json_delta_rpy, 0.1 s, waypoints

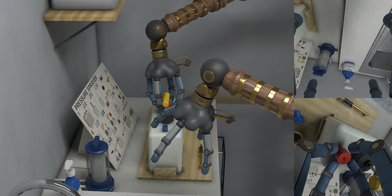R 619 232 212, -26 19 -95, -10 97 23, 35, tips 0 -27 178, 28 0 179, -1 27 178, -28 0 178. L 402 543 268, 36 5 -93, -91 23 -34, 195, tips 0 110 179, 110 0 179, 0 -110 179, -110 0 179. Base. Camera -191 1672 1084, 47 -76 -45, -86 -52 -3

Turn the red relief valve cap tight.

{"right": {"position": {"x": 0.0, "y": 0.9, "z": -0.2}, "rotation": {"roll": -0.1, "pitch": 0.0, "yaw": -0.1}, "grip": 0.14, "thumb": {"thumb_x": 0.0, "thumb_y": 3.5, "thumb_z": 1.0}, "index": {"index_x": -4.5, "index_y": 0.0, "index_z": 0.0}, "middle": {"middle_x": 0.6, "middle_y": -4.6, "middle_z": 0.6}, "ring": {"ring_x": 4.6, "ring_y": 0.0, "ring_z": 0.6}}, "left": {"position": {"x": 0.0, "y": 0.0, "z": 0.1}, "rotation": {"roll": -0.2, "pitch": 0.0, "yaw": 0.6}, "index": {"index_x": 0.1, "index_y": 0.0, "index_z": 0.0}, "ring": {"ring_x": -0.1, "ring_y": 0.0, "ring_z": 0.0}}, "base": {"forward": -0.1, "left": 0.3, "turn_left": 0.0}}
